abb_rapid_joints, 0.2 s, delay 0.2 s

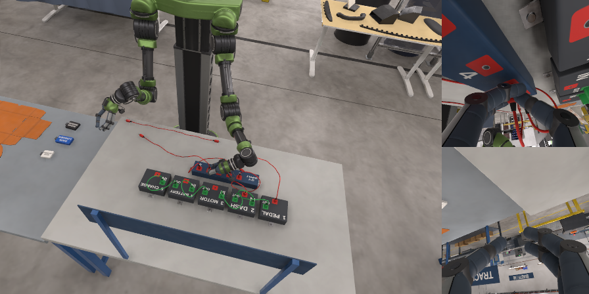R joints -9 20 119 123 105 114, 641 -268 216, 78 -23 -59, 39 91 15, 23, tips 0 -21 145, 12 19 147, -12 19 147. L joints 26 39 61 64 -93 145, 651 312 69, -17 -65 -74, 86 -46 20, 0, tips 0 6 142, 12 5 140, -12 -15 147. Torso joints 587. Base. Camera 1399 439 1203, -63 -7 -78, -22 97 8
T_ROB_R: MoveAbsJ [-9.4,19.6,118.8,123.0,105.2,113.7], vmax, fine, tool0;
T_ROB_R: g_MoveTo 23.0;
T_ROB_R: Set_thumb [0.0,-20.7,145.3];
T_ROB_R: Set_index [11.5,19.4,146.7];
T_ROB_R: Set_middle [-11.5,19.3,146.9];
T_ROB_L: MoveAbsJ [26.1,38.7,61.3,64.1,-92.7,144.9], vmax, fine, tool0;
T_ROB_L: g_MoveTo 0.0;
T_ROB_L: Set_thumb [0.0,6.1,142.3];
T_ROB_L: Set_index [11.5,5.2,140.4];
T_ROB_L: Set_middle [-11.5,-14.7,147.2];
Set_torso [586.5];
Set_base [0.0,0.0,0.0];

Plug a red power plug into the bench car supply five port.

T_ROB_R: MoveAbsJ [-9.4,19.5,119.1,123.0,105.3,113.6], vmax, fine, tool0;
T_ROB_R: Set_thumb [0.0,-20.8,145.3];
T_ROB_R: Set_index [11.5,19.5,146.7];
T_ROB_R: Set_middle [-11.5,19.4,146.9];
T_ROB_L: MoveAbsJ [26.2,38.7,61.5,64.2,-92.9,145.1], vmax, fine, tool0;
T_ROB_L: Set_thumb [0.0,-10.2,132.9];
T_ROB_L: Set_index [11.5,12.3,136.0];
T_ROB_L: Set_middle [-11.5,3.7,139.4];
Set_base [0.0,0.2,0.0];
